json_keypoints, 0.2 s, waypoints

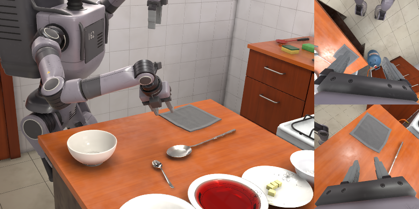R 528 -341 104, 22 56 -80, 95 6 30, 44. L 404 0 322, 0 0 -100, 0 100 0, 94. Camera 747 -1525 650, -19 90 -40, 97 22 5
{"right": {"points": [501.6, -408.7, 199.9, 497.1, -343.1, 94.5, 558.2, -339.1, 113.9]}, "left": {"points": [403.7, -0.2, 442.4, 403.7, 56.8, 322.4, 403.9, -57.2, 322.4]}}

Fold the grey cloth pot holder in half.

{"right": {"points": [546.9, -355.6, 194.8, 542.3, -290.0, 89.4, 604.9, -297.3, 101.7]}, "left": {"points": [403.8, -0.1, 442.4, 403.7, 56.8, 322.3, 403.9, -57.2, 322.4]}}
